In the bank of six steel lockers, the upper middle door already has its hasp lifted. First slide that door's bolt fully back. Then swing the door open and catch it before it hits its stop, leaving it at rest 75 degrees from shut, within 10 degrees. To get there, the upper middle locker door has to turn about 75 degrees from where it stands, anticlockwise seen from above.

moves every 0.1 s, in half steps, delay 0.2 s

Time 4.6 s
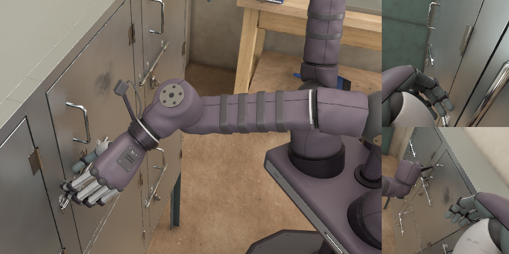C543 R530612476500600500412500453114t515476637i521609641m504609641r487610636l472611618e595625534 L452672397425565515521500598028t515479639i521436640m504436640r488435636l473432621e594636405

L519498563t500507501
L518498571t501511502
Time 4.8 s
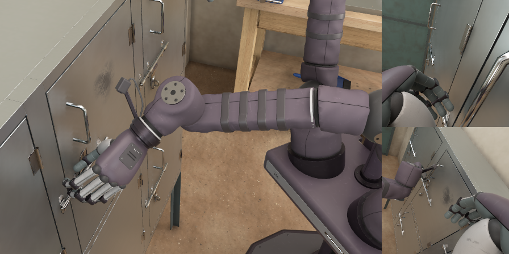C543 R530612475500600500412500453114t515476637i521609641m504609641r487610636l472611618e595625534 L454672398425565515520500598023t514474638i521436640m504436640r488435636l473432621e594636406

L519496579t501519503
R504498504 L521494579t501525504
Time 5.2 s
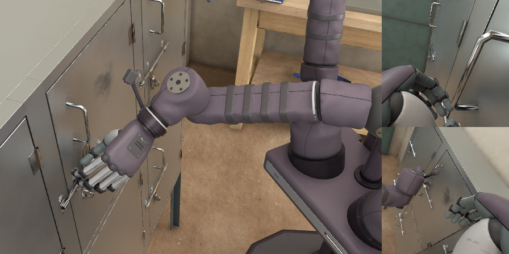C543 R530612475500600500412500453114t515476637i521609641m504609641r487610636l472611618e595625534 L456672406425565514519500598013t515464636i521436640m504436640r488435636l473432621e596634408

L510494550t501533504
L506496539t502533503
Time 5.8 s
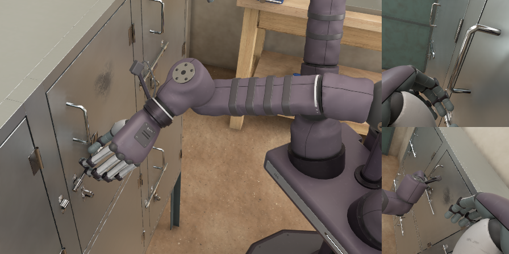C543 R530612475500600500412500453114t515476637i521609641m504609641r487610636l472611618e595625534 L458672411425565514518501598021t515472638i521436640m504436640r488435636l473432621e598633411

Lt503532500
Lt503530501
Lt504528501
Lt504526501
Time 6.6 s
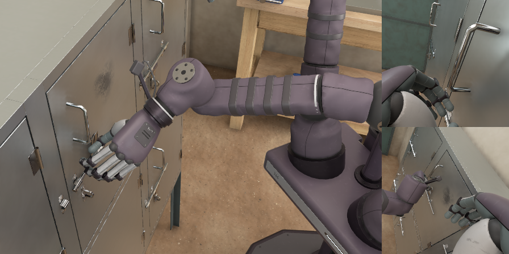C543 R530612475500600500412500453114t515476637i521609641m504609641r487610636l472611618e595625534 L458672412425565514519501598019t516470636i521436640m504436640r488435636l473432621e597633411

L482494466
L480496460
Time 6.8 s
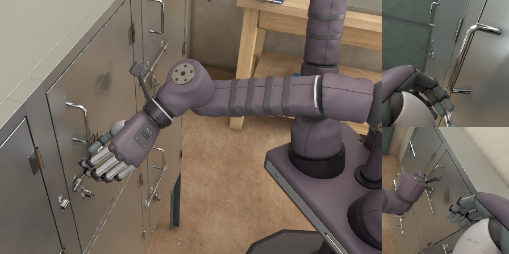C543 R531612475500600500412500453114t515476637i521609641m504609641r487610636l472611618e595625534 L458672411425565514519500598023t515474636i521436640m504436640r488435636l473432621e597633410

R500500502 L488496460t508506501
L508496469500500500500t505502501
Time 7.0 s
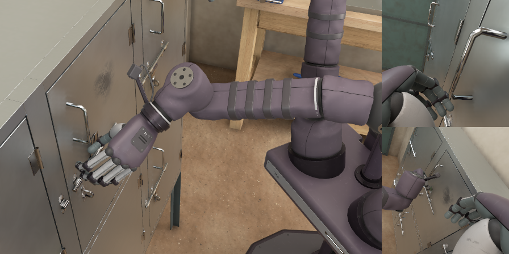C543 R531612475500600500412500453114t515476637i521609641m504609641r487610636l472611618e595625534 L457672408425564515520500598033t514484636i521436640m504436640r488435636l473432621e597634409

R504498500 L529488479500500500500t503498501
L543472497500504500500t498494501
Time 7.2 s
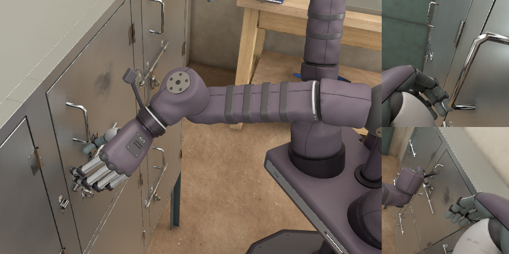C543 R530612476500600500412500453114t515476637i521609641m504609641r487610636l472611618e595625534 L455672405425564516521500598039t518490637i521436640m504436640r488435636l473432621e596634408

L549450516500506500500t495493502
L541428525500510500500t495493501
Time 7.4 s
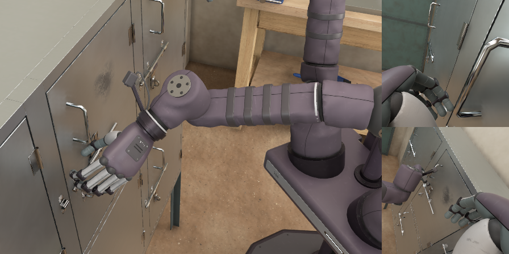C543 R530612476500600500412500453114t515476637i521609641m504609641r487610636l472611618e595625534 L456671402425564516521500598039t521489638i521436640m504436640r488435636l473432621e597633407

L528412523500510500500
L506402515500510500500
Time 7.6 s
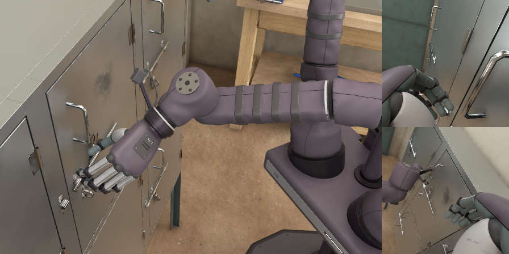C543 R530612475500600500412500453114t515476637i521609641m504609641r487610636l472611618e595625534 L460668403425564517522500597034t518485639i521436640m504436640r488435636l473432621e601631406

L491406509500508500500t499499500
L481430506
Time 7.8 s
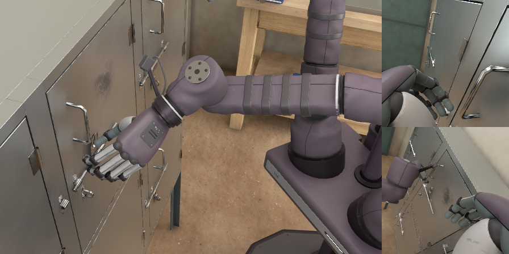C543 R530612476500600500412500453114t515476637i521609641m504609641r487610636l472611618e595625534 L463661405426564519525500597031t516482639i521436640m504436640r488435636l473432621e604630405

L483456506
L489480505
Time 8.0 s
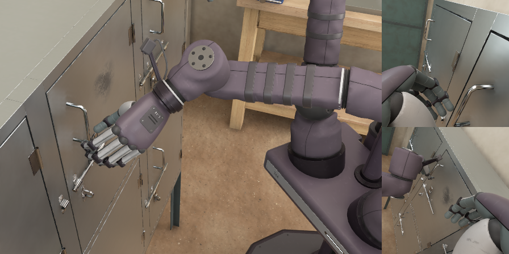C543 R530612476500600500412500453114t515476637i521609641m504609641r487610636l472611618e595625533 L462653406426564521528500596030t516481639i521436640m504436640r488435636l473432621e604630406

hold
hold
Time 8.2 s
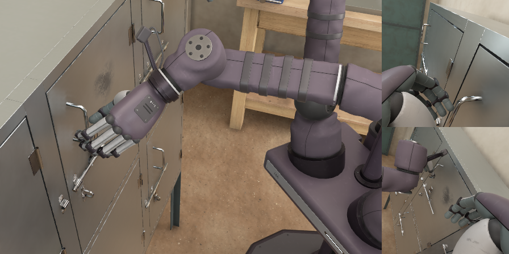C543 R530612476500600500412500453114t515476637i521609641m504609641r487610636l472611618e595625534 L460648407427565522529500596030t515481639i521436640m504436640r488435636l473432621e601631407

L504496498
R504498498
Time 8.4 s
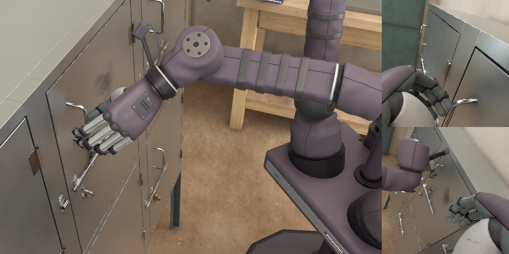C543 R530612476500600500412500453114t515476637i521609641m504609641r487610636l472611618e595625534 L460647407427565522529500596030t515481639i521436640m504436640r488435636l473432621e600632407

Lt500498500i500501500m500502500r500503500l500503500
Lt500496500i500504500m500504500r500505500l500505500
Lt500496500m500504500r500505500l500505500
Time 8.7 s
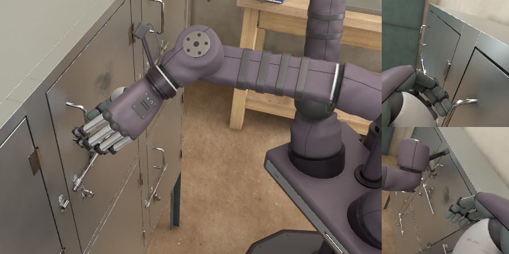C543 R530612476500600500412500453114t515476637i521609641m504609641r487610636l472611618e595625534 L460647407427564522529500596030t515481639i521436640m504436640r488435636l473432621e600632407

Lt500496500i500504500m500504500r500505500l500505500
Lt500497500i500504500m500504500r500505500l500505500
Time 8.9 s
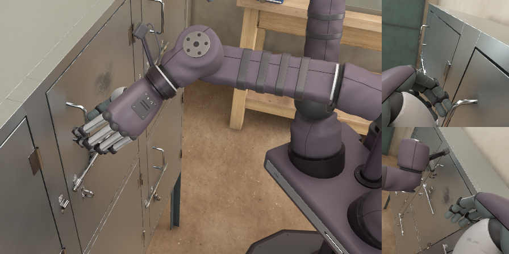C543 R530612476500600500412500453114t515476637i521609641m504609641r487610636l472611618e595625533 L460647407427564522529500596026t515479639i521438640m504438640r488438636l473435621e600632407

Lt500497500i500504500m500504500r500505500l500505500
Lt500496500i500504500m500504500r500505500l500505500
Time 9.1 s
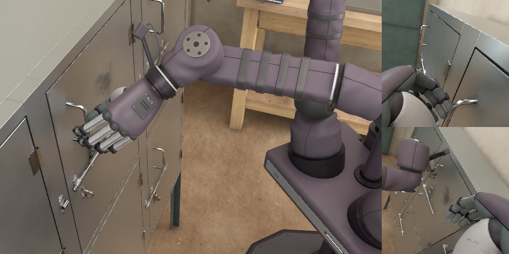C543 R530612476500600500412500453114t515476637i521609641m504609641r487610636l472611618e595625533 L460647407427564522529500596021t515477639i521440640m504440640r488441636l473438621e600632407

Lt500496500i500504500m500504500r500505500l500505500
Lt500496500i500504500m500504500r500505500l500505500
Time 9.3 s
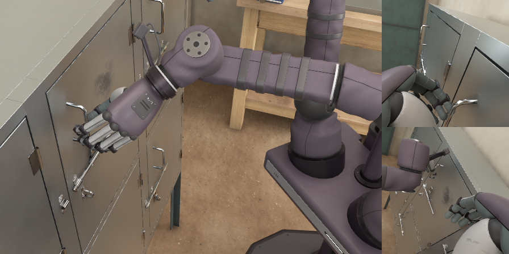C543 R530612476500600500412500453114t515476637i521609641m504609641r487610636l472611618e595625533 L460647407427564522529500596017t515475639i521443640m504443640r487444636l473441621e600632407

Lt500496500i500504500m500504500r500505500l500505500
Lt500496500i500504500m500505500r500505500l500505500
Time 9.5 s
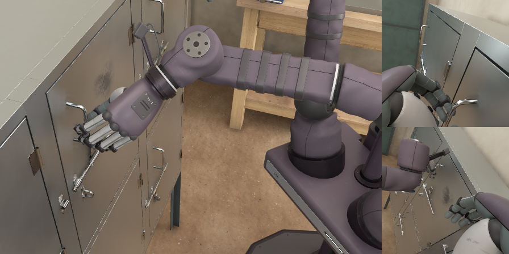C543 R530612476500600500412500453114t515476637i521609641m504609641r487610636l472611618e595625533 L460647407427564522529500596012t515472639i521446640m504446640r487448636l473445621e600632407

L504498500t500496500i500504500m500499500
Lt500496500i500504500
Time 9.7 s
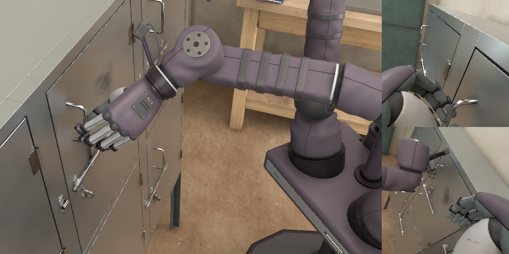C543 R530612476500600500412500453114t515476637i521609641m504609641r487610636l472611618e595625533 L460647407427564522529500596007t515470639i521448640m504448641r487451636l473448621e600632407

Lt500496500i500504500
Lt499496500
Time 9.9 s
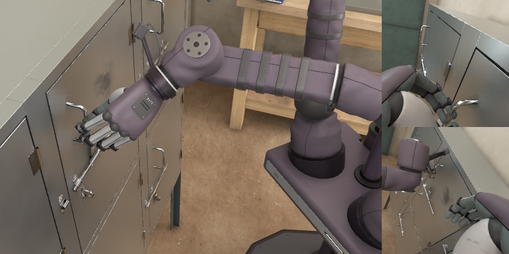C543 R530612475500600500412500453114t515476637i521609641m504609641r487610636l472611618e595625533 L460647407427564522529500596003t515467639i521451640m504448641r487454636l473451621e600632407

Lt500495498i500502499m500502499l500501500
Lt501487495i499506496m500505498
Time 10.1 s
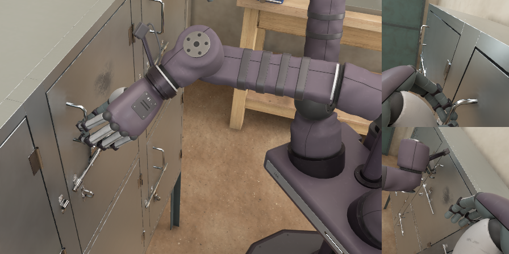C543 R530612476500600500412500453114t515476637i521609641m504609641r487610636l472611618e595625533 L460647407427564522529500596001t515465640i521453641m504446641r487454636l473451621e600632407

Li499506497
Lt501490497i499505498r500501500
L510498497
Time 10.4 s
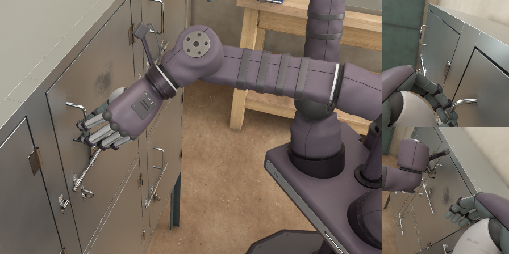C543 R530612476500600500412500453114t515476637i521609641m504609641r487610636l472611618e595625533 L460647407427564522529500596000t515463639i521454640m504447640r487454636l473452621e600632407

L517498496t501490497
L533498494500498498500t501489496i499506497l500501500
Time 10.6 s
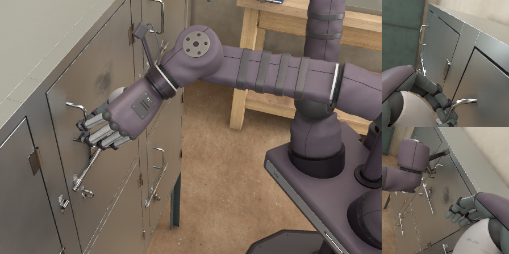C543 R530612476500600500412500453114t515476637i521609641m504609641r487610636l472611618e595625533 L460647407427564522529500596000t515463639i521454640m504447640r487455636l473452621e600632407

L551496492500496498500t501486495i499508496m500506497
L580496491500494496500t499485494i499509496m500507497
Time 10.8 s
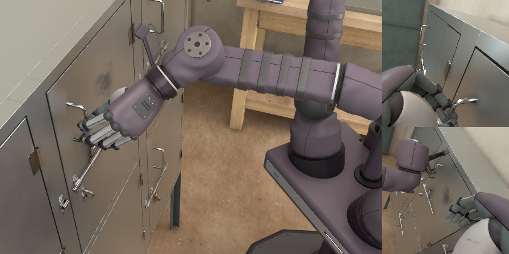C543 R530612476500600500412500453114t515476637i521609641m504609641r487610636l472611618e595625533 L460648407427564522529500596000t516463639i521454640m504447641r487455636l473452621e601631407

L597496495498492496500t500484494
L613496501498490496500t501483494i498508496
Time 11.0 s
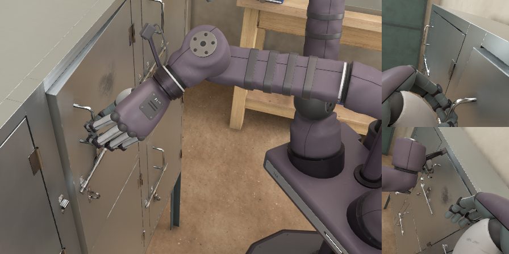C543 R530612476500600500412500453114t515476637i521609641m504609641r487610636l472611618e595625534 L465648407427565521527500596000t516462639i521455639m504447640r487455636l473453621e604630406

L622496508498490496500t502482493i498510495m501508497
L629498519501490494500t503478491i498511494
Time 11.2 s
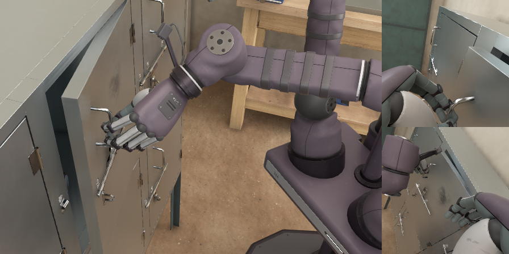C543 R530612476500600500412500453114t515476637i521609641m504609641r487610636l472611618e595625534 L473647406427566519525500597000t515462638i521455640m503447640r487455636l473453621e611627405

L632498527501488494500i499512494
L631498537501488494500r500501500
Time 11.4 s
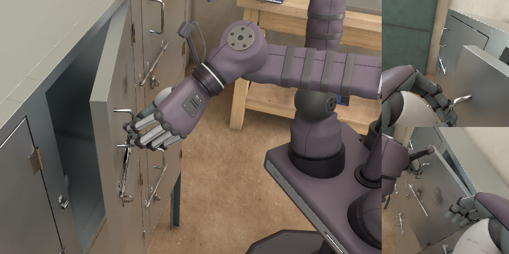C543 R530612476500600500412500453114t515476637i521609641m504609641r487610636l472611618e595625533 L483647407427567516522500598000t514461638i521454640m504448640r488455636l473453621e619624403

L625498547499488494500m500508496
L620498556498490496500t504479491i497512494l500501500
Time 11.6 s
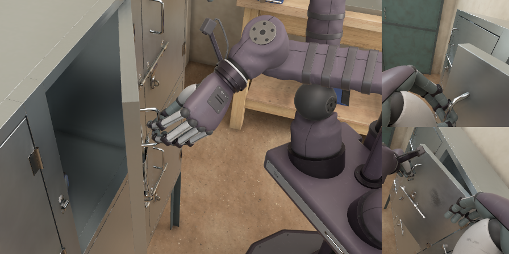C543 R530612476500600500412500453114t515476637i521609641m504609641r487610636l472611618e595625533 L494647409428568514519500598000t514460638i522455640m504448641r488456636l473453621e628623401

L617498564498490496500m500509496
L613498571500488496500
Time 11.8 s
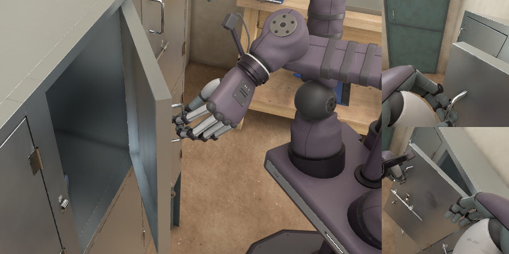C543 R530612476500600500412500453114t515476637i521609641m504609641r487610636l472611618e595625533 L505647413428569511515500599000t514460638i522455640m504448640r488457636l473453621e635622400

L608498579500488496500r500499501
L601498588500488496500m501508496
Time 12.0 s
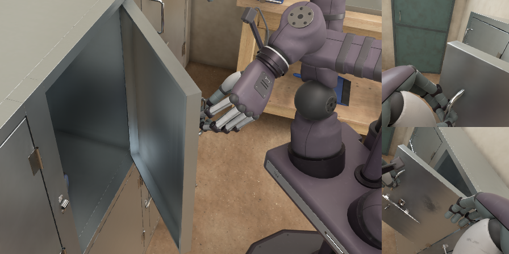C543 R530612476500600500412500453114t515476637i521609641m504609641r487610636l472611618e595625533 L515647419428569509512501599000t513460638i520454640m503448640r488457635l473454621e641622399

L594498593500490496500
L582498594500490498500
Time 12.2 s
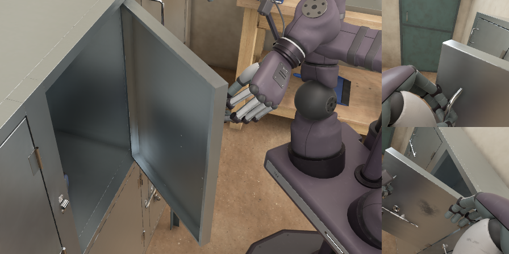C543 R530612476500600500412500453114t515476637i521609641m504609641r487610636l472611618e595625533 L523647425428570506509500600000t513460638i520454640m503448640r488458635l473454621e644622399

L568498588500490498500
L554498575500492498500r499498501
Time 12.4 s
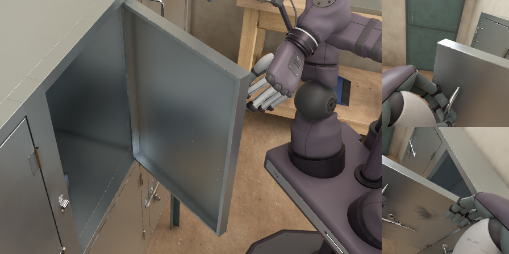C543 R530612476500600500412500453114t515476637i521609641m504609641r487610636l472611618e595625533 L531647433429570504505500600000t513460638i520454640m504449640r488458635l473454621e646622400

L541498563500494498500
L529498546
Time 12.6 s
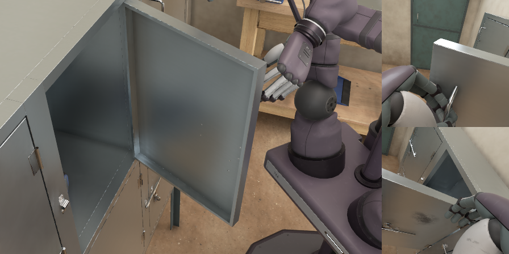C543 R530612476500600500412500453114t515476637i521609641m504609641r487610636l472611618e595625533 L537647441429570501502500600000t513460638i520454640m504449640r488458635l473454621e645621402

L521498531502498500500
hold
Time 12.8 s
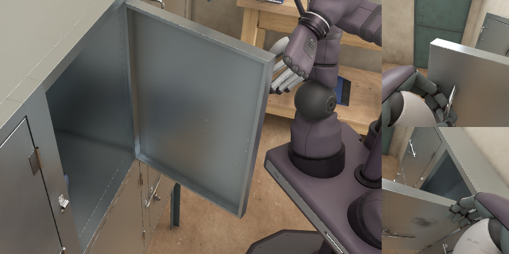C543 R530612476500600500412500453114t515476637i521609641m504609641r487610636l472611618e595625533 L540647446429571500500501600000t513460638i520454640m504449640r487457636l473454621e643621404

L507498507
L506500503
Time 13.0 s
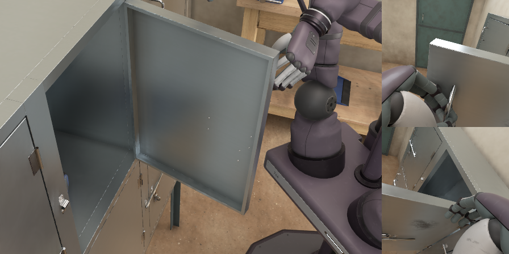C543 R530612476500600500412500453114t515476637i521609641m504609641r487610636l472611618e595625533 L541647448429571499499500600000t513460638i520454640m504448641r487456636l473454621e642621406

hold
Lr500501500
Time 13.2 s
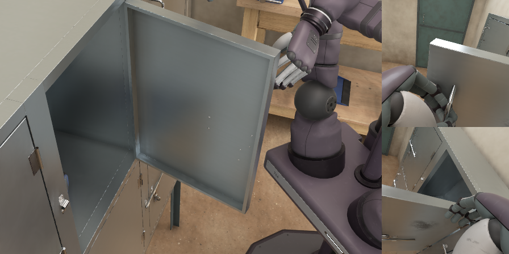C543 R530612476500600500412500453114t515476637i521609641m504609641r487610636l472611618e595625533 L541647449429570499499500600000t513460638i520454640m504448641r487456636l473454621e642621406

hold
Lt503486495i499509496m501506497
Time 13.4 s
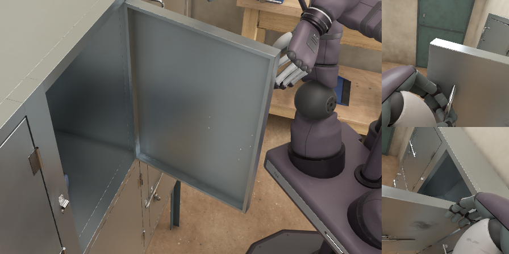C543 R530612476500600500412500453114t515476637i521609641m504609641r487610636l472611618e595625533 L541647449429570499499500600000t513460638i520454640m504448641r487456636l473454621e642621407

L504498500t501497499i500502499m500501499r500499500
L506498503t500502500i500499500m500499500r500497500l500498500
L508498501t500503500i500497500m500497500r500495500l500496500
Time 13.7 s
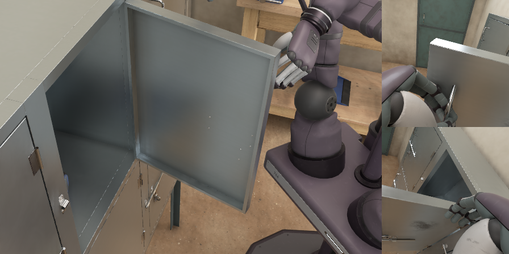C543 R530612476500600500412500453114t515476637i521609641m504609641r487610636l472611618e595625533 L541647449429570499499500600000t514460638i521453641m504448641r487457636l473454621e642621407

L510498499t500507500i500493500m500494499r500491500l500491500
L513500495t501514501i500486500m500489499r500482500l500482500
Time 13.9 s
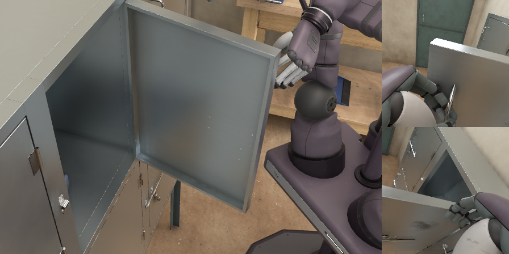C543 R530612476500600500412500453114t515476637i521609641m504609641r487610636l472611618e595625533 L542647450429570499499500600000t513462638i521452641m504446642r487455636l473453621e642621407

L517500496500500500500t501513501m500488498r500485500
L521500496t501509501m500496500l500492500
